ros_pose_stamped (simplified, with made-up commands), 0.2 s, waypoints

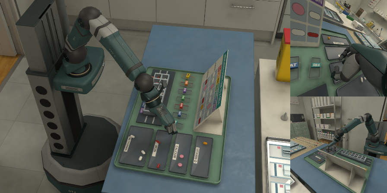R 594 -342 39, 10 10 -99, 70 -71 0, 14, tips 17 27 106, 17 67 108, 6 43 74. Base. Camera 780 -1377 1275, -19 69 -70, 97 23 -3
pose: {position: {x: 0.5942, y: -0.3415, z: 0.0387}, orientation: {x: -0.923, y: -0.378, z: -0.067, w: 0.026}}
gripper: {position: 0.0138}
thumb: {thumb_x: 0.0172, thumb_y: 0.0266, thumb_z: 0.1061}
index: {index_x: 0.0172, index_y: 0.0674, index_z: 0.1077}
middle: {middle_x: 0.0065, middle_y: 0.0433, middle_z: 0.0742}
base: {forward: 0.0000, left: 0.0000, turn_left: 0.000}

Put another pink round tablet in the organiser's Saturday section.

pose: {position: {x: 0.6175, y: -0.3813, z: 0.0362}, orientation: {x: -0.925, y: -0.374, z: -0.067, w: 0.019}}
thumb: {thumb_x: 0.0169, thumb_y: 0.0263, thumb_z: 0.1069}
index: {index_x: 0.0171, index_y: 0.0672, index_z: 0.1076}
middle: {middle_x: 0.0065, middle_y: 0.0434, middle_z: 0.0743}
base: {forward: 0.0001, left: 0.0000, turn_left: -0.001}
